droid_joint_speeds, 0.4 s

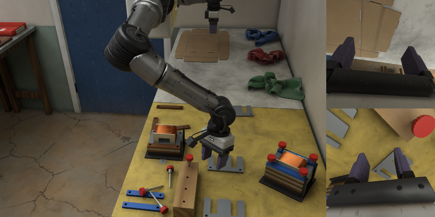R joints 74 96 -111 101 77 -60 -38, 274 -628 89, -9 -11 -99, -76 66 -1, 50. L joints -19 62 7 144 63 -103 44, 263 364 179, 0 0 -100, 0 -100 0, 94. Torso joints 406. Base. Camera 249 -1429 793, -13 83 -54, 99 13 -4

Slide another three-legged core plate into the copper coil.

[-0.17, -0.26, -0.01, -0.77, 0.10, 0.35, -1.40, 0.46, 0.00, 0.00, 0.00, 0.00, 0.00, 0.00, 0.00, 0.00, 0.000, 0.000, 0.000, 0.000]
